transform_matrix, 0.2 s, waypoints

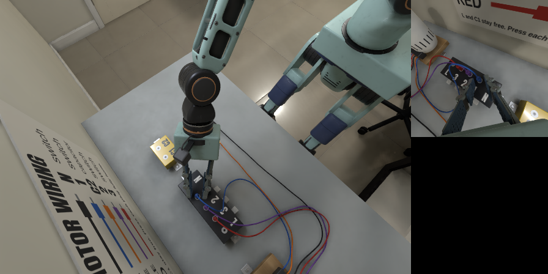R 661 0 69, 40 40 -82, 71 -71 0, 28. Camera 691 84 620, -24 -31 -92, -76 65 -2
matrix: 0.582 0.708 0.399 0.661 0.581 -0.706 0.405 0.000 0.568 -0.003 -0.823 0.069; gripper: 0.028

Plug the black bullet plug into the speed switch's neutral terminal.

matrix: 0.582 0.708 0.399 0.657 0.586 -0.706 0.397 -0.003 0.563 0.003 -0.826 0.075
